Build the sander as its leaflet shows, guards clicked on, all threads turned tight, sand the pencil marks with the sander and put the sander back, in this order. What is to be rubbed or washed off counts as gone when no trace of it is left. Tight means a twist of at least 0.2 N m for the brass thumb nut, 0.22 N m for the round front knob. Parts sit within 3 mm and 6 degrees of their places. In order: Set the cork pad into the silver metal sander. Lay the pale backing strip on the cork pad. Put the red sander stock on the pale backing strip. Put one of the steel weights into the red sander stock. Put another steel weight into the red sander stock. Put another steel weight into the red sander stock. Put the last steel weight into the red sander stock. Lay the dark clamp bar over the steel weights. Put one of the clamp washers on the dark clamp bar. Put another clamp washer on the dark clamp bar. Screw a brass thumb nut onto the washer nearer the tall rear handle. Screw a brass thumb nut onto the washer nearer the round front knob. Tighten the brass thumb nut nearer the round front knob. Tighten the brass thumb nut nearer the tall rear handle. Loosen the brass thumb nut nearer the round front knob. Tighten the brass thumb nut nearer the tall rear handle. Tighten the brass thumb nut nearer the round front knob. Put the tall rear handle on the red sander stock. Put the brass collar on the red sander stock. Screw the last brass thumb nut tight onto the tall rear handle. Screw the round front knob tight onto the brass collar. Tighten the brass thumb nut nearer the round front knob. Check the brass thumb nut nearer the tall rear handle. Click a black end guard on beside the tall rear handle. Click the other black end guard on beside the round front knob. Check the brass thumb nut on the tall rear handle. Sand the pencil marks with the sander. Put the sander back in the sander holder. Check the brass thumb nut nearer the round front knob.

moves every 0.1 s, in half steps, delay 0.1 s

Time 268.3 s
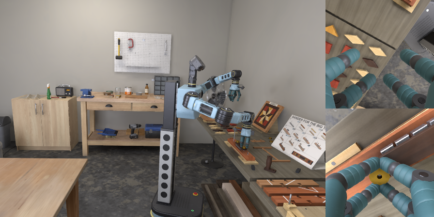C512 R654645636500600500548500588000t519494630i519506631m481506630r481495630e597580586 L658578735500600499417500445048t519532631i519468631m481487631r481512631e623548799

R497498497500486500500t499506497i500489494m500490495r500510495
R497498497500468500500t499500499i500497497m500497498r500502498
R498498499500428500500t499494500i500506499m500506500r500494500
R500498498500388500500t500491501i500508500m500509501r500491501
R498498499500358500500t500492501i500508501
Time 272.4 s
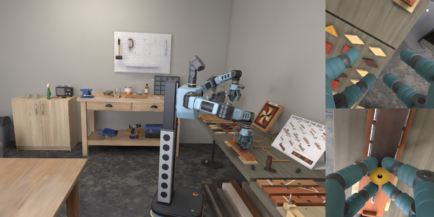C512 R654645636500600500600500506002t519492631i519510631m481509631r481492631e599572586 L657578735500600499417500445048t519532631i519468631m481487631r481513631e623548799

R498500499500656500500t500498500m500495500r500504500
R498500499500658500500t500505499i500494498m500496498r500504498
R498498500500660498500t500509498i500489496m500492496r500508496
R498498500500660498500t500512496i500486494m500488493r500512493
R498500500500660500500
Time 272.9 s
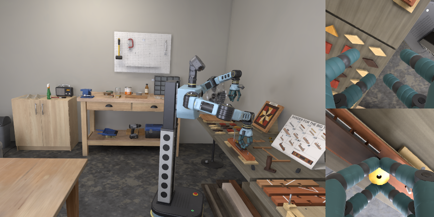C512 R654645636500600500553500415000t519494631i519506630m481507631r481495631e598574586 L658578735500600499417500445048t519532631i519468631m481487631r481512631e623548799

R498500499500660500500
R498500499500660500500e500500500
R500498498498660500500m500491496
R500498498498660500500
R500498498500658500500
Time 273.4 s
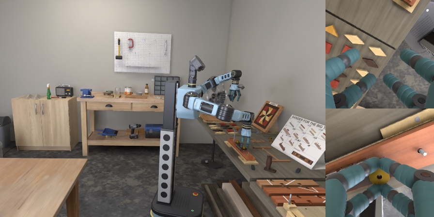C512 R654645636500600500449500414000t519494630i519506630m481505630r481498629e598575586 L658578735500600499417500445048t519532631i519468631m481487631r481513631e623548799

R500500498500658500500r500508496
R498500499500660500500
R498500499500660500500
R498500499500660500500
R498498499498660500500
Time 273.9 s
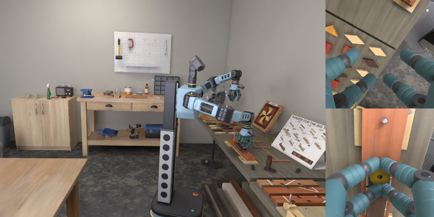C512 R654645636500600500400500505000t519494630i519506630m481505630r481498629e598577586 L658578735500600499417500445048t519532631i519468631m481487631r481512631e623548799

R498498499498660500500m500490495
R498500499500660500500e500504502
R498500499500658500500
R498498499500658500500
R498498499500660500500
